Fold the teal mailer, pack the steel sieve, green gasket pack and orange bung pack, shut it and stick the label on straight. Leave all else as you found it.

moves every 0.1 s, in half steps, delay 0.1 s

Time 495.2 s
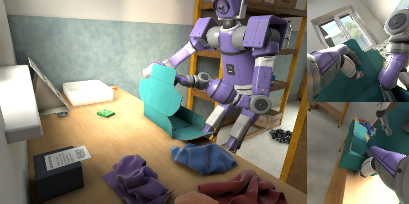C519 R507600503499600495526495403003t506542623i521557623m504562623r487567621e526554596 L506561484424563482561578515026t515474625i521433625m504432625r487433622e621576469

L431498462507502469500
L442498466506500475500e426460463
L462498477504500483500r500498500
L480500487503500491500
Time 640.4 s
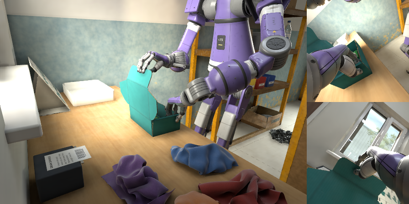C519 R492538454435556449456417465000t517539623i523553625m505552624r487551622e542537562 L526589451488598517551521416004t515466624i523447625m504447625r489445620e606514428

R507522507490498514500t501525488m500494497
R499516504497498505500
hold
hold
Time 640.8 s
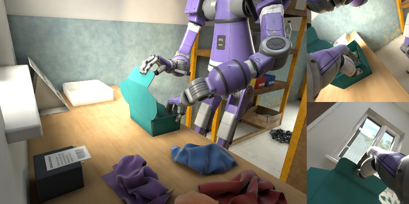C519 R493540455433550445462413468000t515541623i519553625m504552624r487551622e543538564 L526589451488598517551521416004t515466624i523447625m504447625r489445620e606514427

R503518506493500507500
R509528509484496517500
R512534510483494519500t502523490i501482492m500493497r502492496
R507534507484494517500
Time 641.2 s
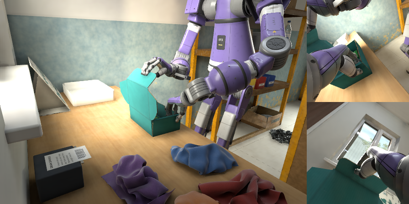C519 R495542456430538439472408475000t515541623i519553625m504552624r488551622e543537566 L526589451488598517551521416004t515466624i523447625m504447625r489445620e606514427

R502534502484496515500
R498534500486496514500
R496534501488498512500
R496530499489498510500t502525488i501485493r500494496
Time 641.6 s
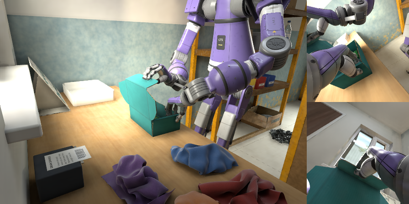C519 R496548456428524434483403484000t515539624i519551625m504551624r489550621e540536563 L526589451488598517551521416004t515466624i523447625m504447625r489445620e606514427

R493528497493498505500
R491526495494498503500
R491526493t502527487i496487494m501495498r501495498
R489522492500500500500
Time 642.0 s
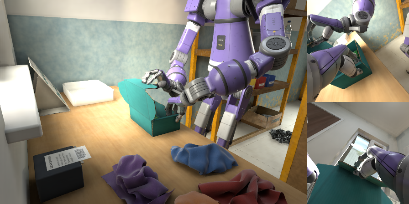C519 R494552456428517433487401488000t515538624i524550624m504551624r488550620e539535558 L526589451488598517551521416004t515466624i523447625m504447625r489445619e606514427

R491518493
hold
hold
R500508500
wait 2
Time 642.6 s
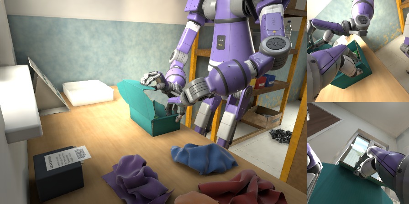C519 R493553455428516433488401488000t515538624i522551625m504552624r488551621e539535556 L526589451488598517551521416004t515466624i523447625m504447625r489445619e606514427

R509500505501498496500
R518490509
R522486511503500493500
R520484509505500493500
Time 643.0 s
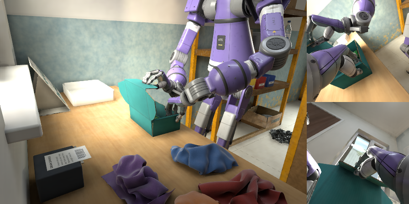C519 R496550457428519433487402487000t515538624i522551625m504551624r488550621e540536560 L526589451488598517551521416004t515466624i523447625m504447625r489445619e606514427

R522484511507502491500
R522486513508504489500
R522488513510504486500
R522490513512504484500
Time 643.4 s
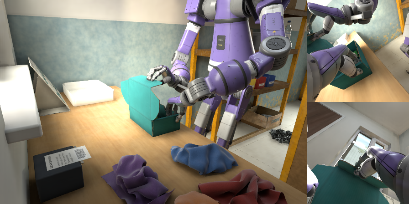C519 R501547459428528436479404481000t515538624i522551625m504551624r488550621e544538567 L526589451488598517551521416004t516466624i523447625m504447624r489446619e606514427

R520494511510504486500t504527487i497486493m500496498r501495497
R520496511508502489500
R518498511507500491500
R516500510507500493500t503520491i502489495m500497498r500496498
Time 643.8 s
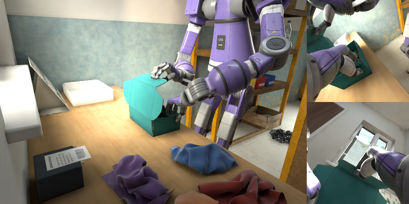C519 R506546462431538439471408475000t515539623i517551624m504551624r488550620e549539572 L526589451488598517551521416004t516466624i523447625m504447624r489446619e606514427

Rt501507498i502496499m500499500r500499500
R502500502t500499500i501500500m500501500r500501500
Rt500499500i500501500m500501500r500502500
Rt500499500i499502500m500502500r500502500
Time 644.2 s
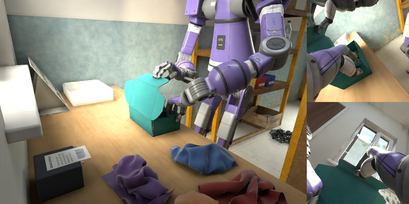C519 R507546463431541440470409473001t515536624i518553625m504552624r488551621e550539573 L526589451488598517551521416004t516466624i523447625m504447624r489446619e606514427

Rt500498500i499502500m500503500r500503500
Rt500495500i500507500m500507500r500508500
Rt500491500i500514500m500511500r500508500
Rt500494501i503514500m500510501r500509501
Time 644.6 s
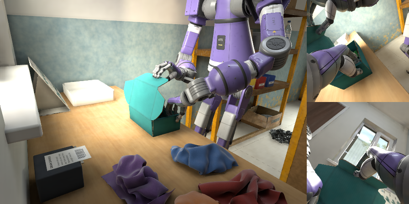C519 R507546463431541440470409473013t515532624i518560625m504559624r488558621e550539573 L526589451488598517551521416004t516466624i523447625m504447624r489446619e606514427

Ri503507500r500508501
R502498502500500498500t501498500
R513488508503500495500m500502500r500504500
R525476516505500493500t500498500m500502500r500503500
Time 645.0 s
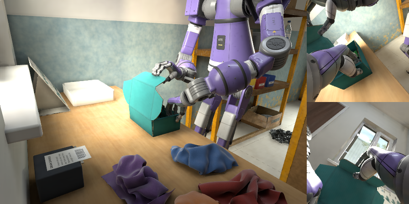C519 R508545464432542440468409472024t515528624i521567625m504566625r488566622e551539574 L526589451488598517551521416004t516466624i523447625m504447624r489446619e606514427

R531470519505500493500t500497500i500501500m500503500r500503500
R529470518505500493500
R518482509
R507494503502500500500
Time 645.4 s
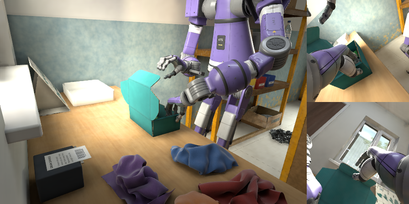C519 R514540467434547442464412469029t515525624i521568625m504569625r488569622e555540579 L526589451488598517551521416004t516466624i523447625m504447624r489446619e606514427

hold
hold
L504508501
L504504501
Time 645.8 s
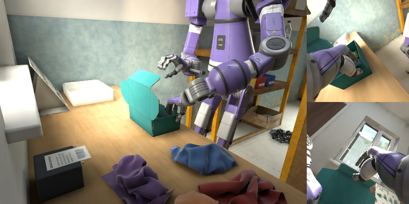C519 R514540467434547442464412469029t515525624i521568625m504569625r488569622e555540579 L526589451488598517551521416004t516466624i523447625m504447624r489446619e606514427

L504502501
L502498500t507477491i497515493m501508496r500504498
L502498500t502492498i498505498m500502499r500501500
Lt499500500i499500500m500499500r500498501
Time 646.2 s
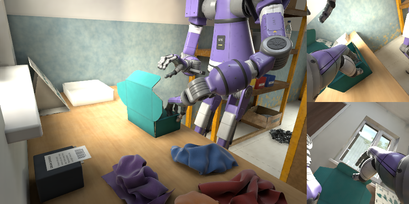C519 R514539467434547442465412469029t515525624i521568625m504569625r488569622e555540579 L527588451489598517551521416005t517466625i524446625m504447625r488447619e607514427

Lt499501500i500499500m500498500r500497501
Lt500502500i501499500m500498500r500497500
Lt500502499i501499499m500497499r500497500
Lt500504499i500493499m500493500r500493500
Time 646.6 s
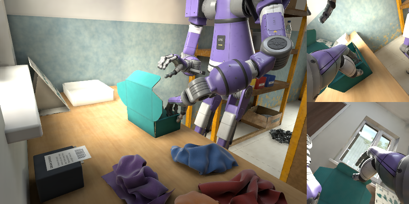C519 R514539467434547442465412469029t515525624i521568625m504569625r488569622e555540579 L527588451489598518551521417010t516469625i524444625m504445624r489444619e607514427

Lt499505500i499491500m500491501r500492501
Lt499502500i498493500m500493501r499494502
Lt499500500r499497502
R498500502i500501500 L500496500i499499500m500498500r499498501
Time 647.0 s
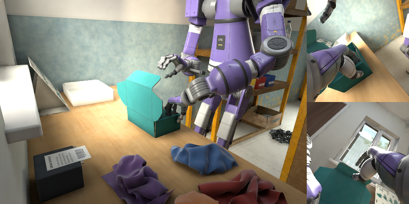C519 R514539467434547442465412469029t515525624i521568625m504569625r488569622e555540579 L527588451489598518551521417022t515473624i522436625m504436625r488436621e607514427

R495496517505502493500 L502474500
R489492534508502487500 L502450498i499498500r500498500
R488488542510502484500 L503442495m500499500e516468471
R486488543510502484500t500499500m500501500r500501500 L505448493500498498500t500501500m500499500r500498500
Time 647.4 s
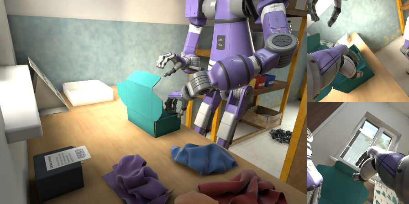C519 R512538473437555445457416465030t515525624i521569625m504569625r488569622e556539584 L527579451488598517551521417023t515472624i521434625m504435625r487434622e610510423

R484488539510502484500 L506456489499492494500m500499500
R483490537509502482500 L507462483497486492500i500499500m500499500
R483492537509502482500 L509466478494478489500t500501500m500499500
R481494535508502485500t500499500i500501500m500501500r500501500 L510468474494472487500t500501500m500499500r500499500
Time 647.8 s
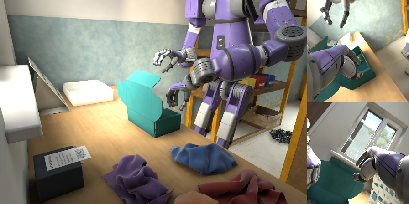C519 R509536482444566450447425460031t515524624i521569625m504570625r488570622e553537590 L529571447492599514561515422024t515473624i521433625m504433625r487433622e614503418

R478494530508502485500 L510470472494468485500m500499500
R476494528507504483500 L510470472494466485500t500502500i500499500m500499500r500499500
R476498526505504483500 L506472475496466484500m500499500r500499500
R475498524506502485500e468484517 L501472478496466486500i500498500m500499500r500499500
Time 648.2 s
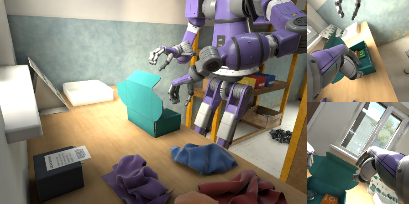C519 R504536488451575455438434458032t515523624i521570625m504571625r488571622e548534594 L531564441501600508579505439027t515475624i521432625m504432625r487432622e618497414

R473498524506502485500e464482516 L497470482498468490500m500499500r500499500
R471498523504504485500e468482515 L492468485501470494500
R471500521504504485500 L490466487503470495500
R471500521504502483500 L490464485506468497500t500501500m500499500r500499500
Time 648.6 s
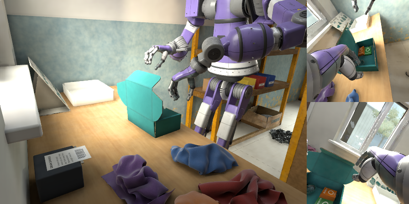C519 R499536493459581458430443457032t515523624i521570625m504571625r488571622e541530597 L530557438505599509591500459029t515475624i521431625m504431625r487431622e620493413

R471500521502502484500 L488462486510466497500
R471500521502504484500 L485462484512466498500i500499500m500499500r500499500
R469502519502504484500 L485466482512466498500t500501500e507482493
R468500517501504482500 L485468482512466500500
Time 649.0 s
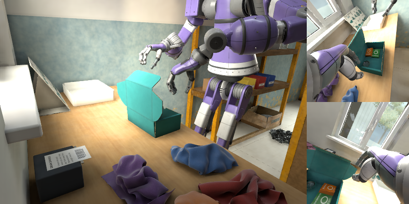C519 R493536497469586460422453458032t515523624i521570625m504571625r488571622e535526600 L527549435503598518599500483030t515476624i521430625m504430625r487430622e622489411

R468502517501504482500 L485470482514466500500
R468502515501502482500 L485476482514466500500t500501500i500499500m500499500r500499500
R466502513501502478500 L485482480512466500500
R465504511502502475500 L483490480512466500500
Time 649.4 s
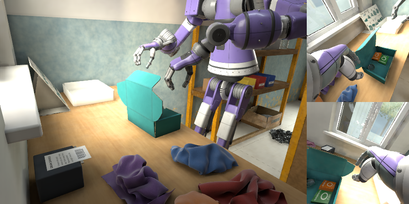C519 R486536500481590461415465459032t515523624i521570625m504571625r488571622e529521601 L524544431497596528600501508032t515477624i521429625m504429625r487429622e623488411

R456510503502502473500 L481496481510466500500
R444514490502500471500 L477500481510468500500
R429522472499500468500 L473500484508468501500
R419528462499500466500 L470502486507466503500
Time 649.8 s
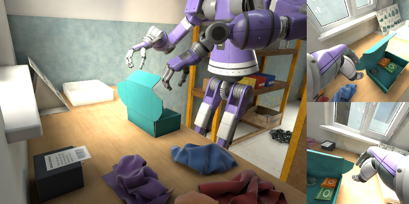C519 R475540498502593462410485460032t515523624i521570625m504571625r488571622e521518596 L519543427489594533595499533032t515477624i521429625m504429625r487429622e621490411

R428526463499500470500 L468502487507464503500
R443520468498498476500 L466504487507464503500
R471512482498498488500 L464504489507464505500
R489504494499500496500 L464504491507466505500
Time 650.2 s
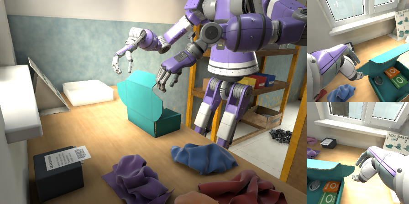C519 R463544491519590462409501459032t515523624i521570625m504571625r488571622e514516585 L511544424478591534583499556033t515477624i521429625m504429625r487429622e617494413

L477502493503478504500
hold
hold
L500500502500500500500
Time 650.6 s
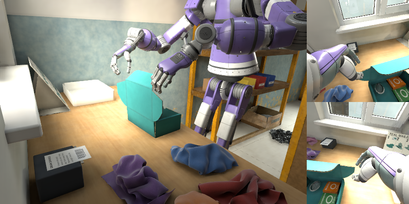C519 R463544491518591462409501459032t515523624i521570625m504571625r488571622e514516584 L507544423473591532577500564033t515477624i521429625m504429625r487429622e614496414

hold
hold
L500500500
hold
R500502502
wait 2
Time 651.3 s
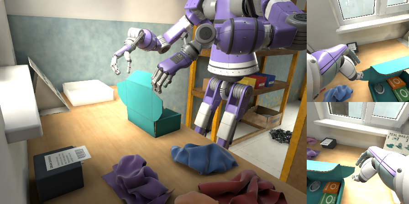C519 R463544492518591462409501459032t515523624i521570625m504571625r488571622e514516585 L507544424473591533577500564033t515477624i521429625m504429625r487429622e614496414

hold
R490528463500492500500 L494538501500490500500e491514507
R481556430500484500500t500501500i500499500m500499500r500499500 L490572502500482500500t500499500i500501500m500502500r500502500
R484560436500486500500t501504499 L490570502500486500500t501497500m500501500
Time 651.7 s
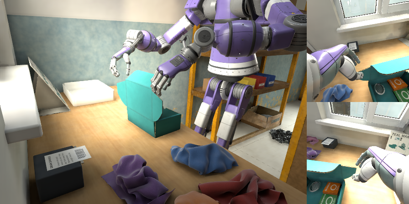C519 R462550485521590463411502454032t515523624i521570625m504571625r488571622e513517577 L506552424471591531572499569032t515477624i521429625m504429625r487429622e613500416

R492544461t500502500m500498500r500498500 L492542501500494500500t501492499i500504500m500502500r500504500
R501534482500498502500t500502500r500497500 L497524507t500497500m500503500
R503526491t501509498i500495499m500497499 L499516506t500498500i500501500m500502500
R502514498t500501500i500497500m500498500 Lt501491498i500505499m500504499
